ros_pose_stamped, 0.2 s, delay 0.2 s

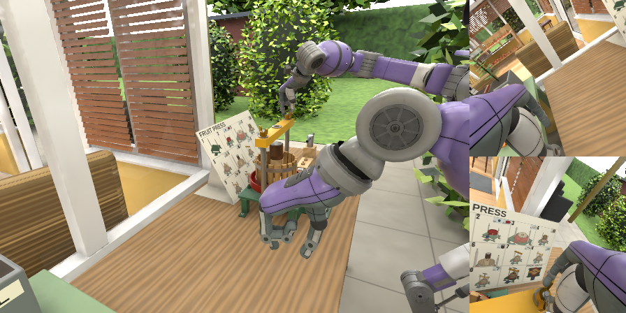R 583 -276 313, 1 1 -100, 56 -83 0, 2, tips 5 36 121, 18 62 124, 6 44 72, -10 41 64. L 540 397 262, 0 0 -100, -98 18 0, 18, tips 15 -24 124, 15 -69 125, 7 -44 74, -10 -40 66. Base. Camera 533 717 529, 23 -90 -37, -97 -24 -4
right_pose: {position: {x: 0.5834, y: -0.2757, z: 0.3131}, orientation: {x: -0.957, y: -0.291, z: -0.007, w: 0.002}}
right_gripper: {position: 0.0017}
right_thumb: {thumb_x: 0.0051, thumb_y: 0.0364, thumb_z: 0.1212}
right_index: {index_x: 0.0179, index_y: 0.0624, index_z: 0.1244}
right_middle: {middle_x: 0.0063, middle_y: 0.0437, middle_z: 0.0719}
right_ring: {ring_x: -0.0100, ring_y: 0.0406, ring_z: 0.0639}
left_pose: {position: {x: 0.5401, y: 0.3970, z: 0.2623}, orientation: {x: 0.641, y: -0.768, z: 0.000, w: 0.001}}
left_gripper: {position: 0.0176}
left_thumb: {thumb_x: 0.0153, thumb_y: -0.0239, thumb_z: 0.1244}
left_index: {index_x: 0.0155, index_y: -0.0692, index_z: 0.1253}
left_middle: {middle_x: 0.0066, middle_y: -0.0438, middle_z: 0.0742}
left_ring: {ring_x: -0.0100, ring_y: -0.0402, ring_z: 0.0662}
base: {forward: 0.0000, left: 0.0000, turn_left: 0.000}

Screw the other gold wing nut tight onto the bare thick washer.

right_pose: {position: {x: 0.5797, y: -0.2760, z: 0.3106}, orientation: {x: -0.932, y: -0.363, z: -0.001, w: 0.000}}
right_gripper: {position: 0.0160}
right_thumb: {thumb_x: 0.0144, thumb_y: 0.0248, thumb_z: 0.1242}
right_index: {index_x: 0.0152, index_y: 0.0691, index_z: 0.1254}
right_middle: {middle_x: 0.0063, middle_y: 0.0437, middle_z: 0.0736}
right_ring: {ring_x: -0.0100, ring_y: 0.0406, ring_z: 0.0657}
left_pose: {position: {x: 0.5394, y: 0.3971, z: 0.2625}, orientation: {x: 0.641, y: -0.768, z: 0.000, w: 0.001}}
left_gripper: {position: 0.0177}
left_thumb: {thumb_x: 0.0154, thumb_y: -0.0239, thumb_z: 0.1244}
left_index: {index_x: 0.0154, index_y: -0.0689, index_z: 0.1252}
left_middle: {middle_x: 0.0066, middle_y: -0.0439, middle_z: 0.0738}
left_ring: {ring_x: -0.0099, ring_y: -0.0404, ring_z: 0.0656}
base: {forward: -0.0001, left: 0.0000, turn_left: 0.000}
